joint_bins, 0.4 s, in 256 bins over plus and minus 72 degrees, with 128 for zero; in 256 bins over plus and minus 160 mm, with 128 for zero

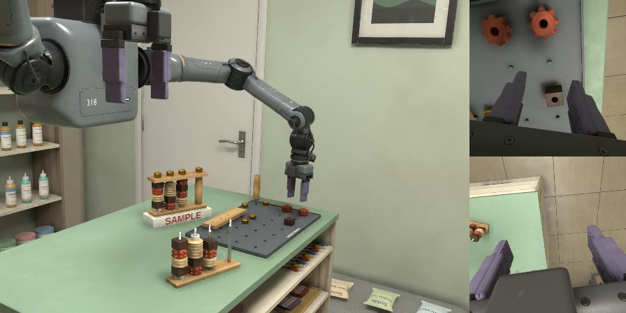R joints -30 147 25 78 -81 50 110, 511 -428 515, 0 0 -100, 0 -100 0, 94. L joints 91 63 -124 71 -59 11 -13, 466 558 99, -1 -1 -100, 91 -41 0, 51. Torso joints 656. Base. Camera 926 -977 563, -41 89 -20, 90 43 4

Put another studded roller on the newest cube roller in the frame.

128 128 128 128 128 128 128 255 116 118 125 96 136 145 114 138 128 128 128 128
